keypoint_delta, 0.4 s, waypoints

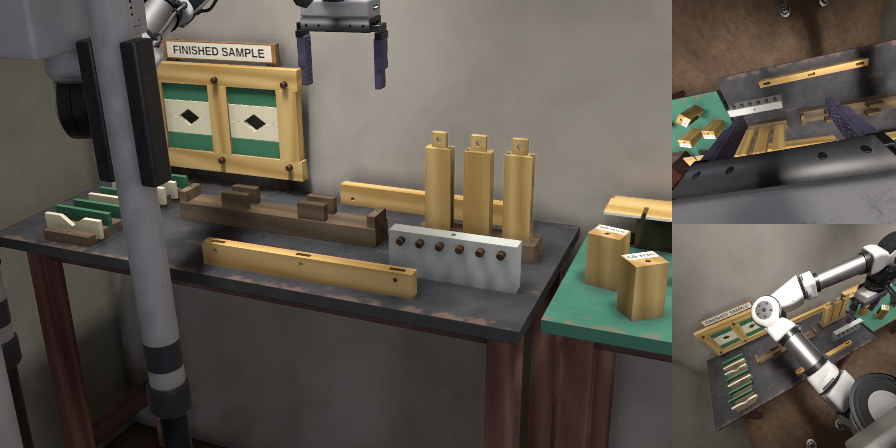R -1 270 1274, 0 100 0, -91 0 41, 110. Base. Camera 630, -2 37 93, 100 4 0

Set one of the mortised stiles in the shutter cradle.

R480540510455500542545500458 B501500500
